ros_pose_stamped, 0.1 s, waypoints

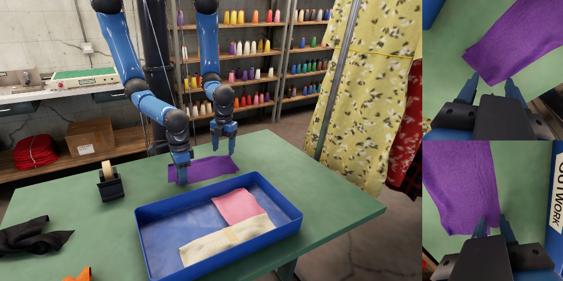R 574 -107 23, 0 0 -100, 100 -6 0, 30. L 520 88 60, 3 0 -100, -82 -58 -2, 60. Base. Camera 1226 -285 548, -79 36 -49, 42 91 -1
right_pose: {position: {x: 0.5736, y: -0.1074, z: 0.0234}, orientation: {x: -0.726, y: -0.687, z: -0.001, w: 0.002}}
right_gripper: {position: 0.0304}
left_pose: {position: {x: 0.5199, y: 0.0881, z: 0.0598}, orientation: {x: -0.888, y: 0.460, z: -0.012, w: 0.007}}
left_gripper: {position: 0.0599}
base: {forward: 0.0000, left: 0.0000, turn_left: 0.000}

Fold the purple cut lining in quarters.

right_pose: {position: {x: 0.5744, y: -0.1069, z: 0.0212}, orientation: {x: -0.726, y: -0.688, z: -0.001, w: 0.002}}
right_gripper: {position: 0.0275}
left_pose: {position: {x: 0.5196, y: 0.0885, z: 0.0597}, orientation: {x: -0.888, y: 0.460, z: -0.012, w: 0.007}}
base: {forward: 0.0003, left: 0.0000, turn_left: 0.000}
